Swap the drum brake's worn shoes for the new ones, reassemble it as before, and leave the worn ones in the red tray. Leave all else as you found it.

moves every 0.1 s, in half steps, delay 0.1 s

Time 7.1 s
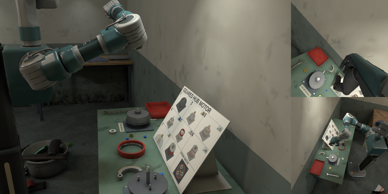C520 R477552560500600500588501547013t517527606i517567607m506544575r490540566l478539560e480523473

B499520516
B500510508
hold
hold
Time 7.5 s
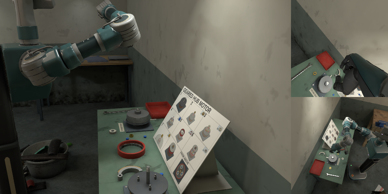C520 R469552571500600500586500551013t517527606i517567607m506544575r490540566l478539560e478523481

hold
hold
hold
B500500500
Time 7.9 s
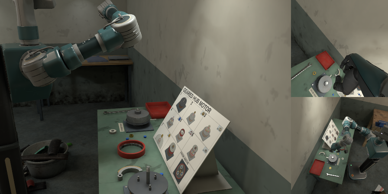C520 R470552569499600500586501551013t517527606i517567607m506544575r490540566l478539560e478523481

R496500502
R494502501502502504500
R490504503503504508500
R485506507507504511500e500500498
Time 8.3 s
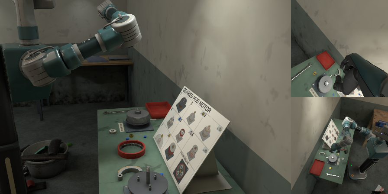C520 R469552570497600501587502550013t517527606i517567607m506544575r490540566l478539560e478524481

R481506508509506515500e500498496
R475506508508508521500e502502496
R471508511510512525500e502504498
R469508513511514529500e502504496
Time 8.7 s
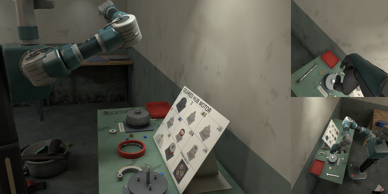C520 R465553572484599507588511546014t517527606i517567607m506544575r490540566l478539560e478523480

R465508513513516533500e502504496
R458506514512518537500e505506494
R454504516512522541500e504506496
R454500516512526545500e505506494
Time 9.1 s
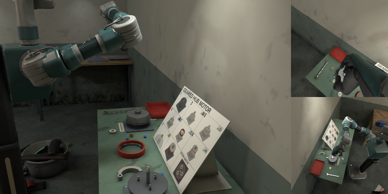C520 R456555575461590520588530536014t517527606i517567607m506544575r490540566l478539560e479524479

R452498515511528551500e505508492
R450492517509532557500e505508490
R450486517506536561500e505508492
R452480517504538565500e505506492
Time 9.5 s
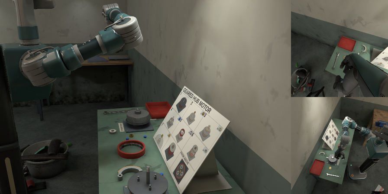C520 R445553579436567538576562520014t517527606i517567607m506544575r490540566l478539560e480525478

R454476518499542570500e505508492
R456468518495544574500e505508492
R462464518490546577500e505508492
R468458519486548583500e505508490
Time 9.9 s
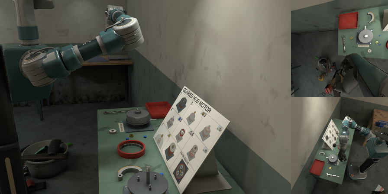C520 R436545584426530561537593500014t517527606i517567607m506544575r490540566l478539560e480526476

R476456518481550589500e507512491
R486452519475550592500e507512491
R494450520469548595500e505510492
R502450520464548599500e505512490
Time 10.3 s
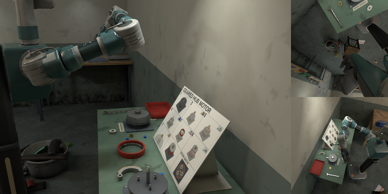C520 R433534589446497584467593482014t517527606i517567607m506544575r490540566l478539560e481527474

R510452519462546603500e505510488
R520456518457544606500
R529458517455540610500
R534462517453536614500
